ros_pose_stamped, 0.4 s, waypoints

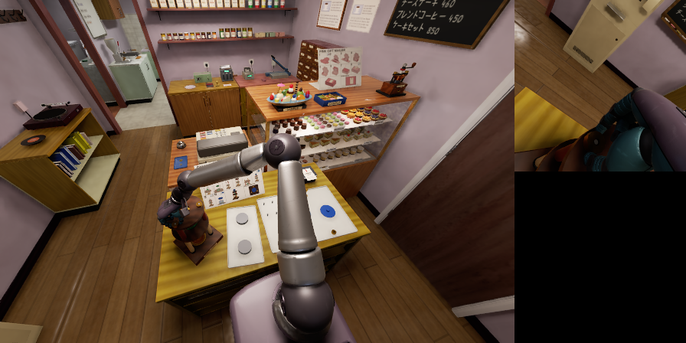R 470 346 324, 0 -1 -100, -1 100 -1, 13, tips 15 27 125, 15 67 126, 6 43 74, -10 40 66, -21 39 60. Base. Camera 22 129 978, 68 -22 -70, -30 -95 0
pose: {position: {x: 0.4702, y: 0.3461, z: 0.3243}, orientation: {x: -0.003, y: 1.000, z: -0.004, w: 0.002}}
gripper: {position: 0.0135}
thumb: {thumb_x: 0.0150, thumb_y: 0.0265, thumb_z: 0.1246}
index: {index_x: 0.0150, index_y: 0.0669, index_z: 0.1263}
middle: {middle_x: 0.0061, middle_y: 0.0431, middle_z: 0.0738}
ring: {ring_x: -0.0096, ring_y: 0.0398, ring_z: 0.0658}
little: {little_x: -0.0209, little_y: 0.0394, little_z: 0.0597}
base: {forward: 0.0000, left: 0.0000, turn_left: 0.000}

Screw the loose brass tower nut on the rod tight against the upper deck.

pose: {position: {x: 0.4695, y: 0.3461, z: 0.3217}, orientation: {x: 0.152, y: 0.988, z: -0.003, w: -0.002}}
gripper: {position: 0.0000}
thumb: {thumb_x: 0.0160, thumb_y: 0.0366, thumb_z: 0.1218}
index: {index_x: 0.0171, index_y: 0.0538, index_z: 0.1221}
middle: {middle_x: 0.0061, middle_y: 0.0432, middle_z: 0.0714}
ring: {ring_x: -0.0096, ring_y: 0.0403, ring_z: 0.0633}
little: {little_x: -0.0209, little_y: 0.0394, little_z: 0.0577}
base: {forward: 0.0000, left: -0.0002, turn_left: 0.000}
